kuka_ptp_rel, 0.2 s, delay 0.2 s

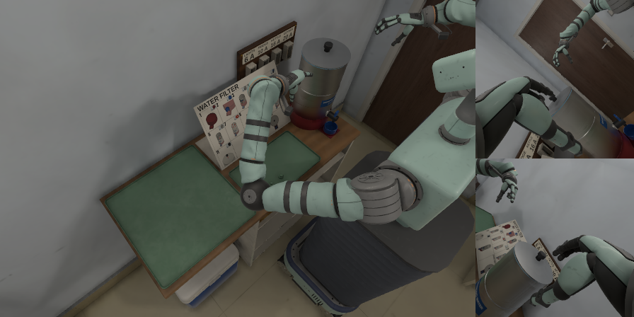R joints 94 128 -86 128 162 -36 -39, 372 -330 1246, 37 33 -87, 66 56 50, 70, tips 13 -2 104, 18 80 106, 4 81 105. L joints 52 41 -19 108 127 -77 -8, 430 42 1202, 3 -57 -82, -4 82 -57, 60, tips 12 10 103, 13 -89 104, 6 -36 62. Torso joints 324. Base. Camera 31 680 1870, 41 -37 -83, -67 -75 0

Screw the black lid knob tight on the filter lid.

END
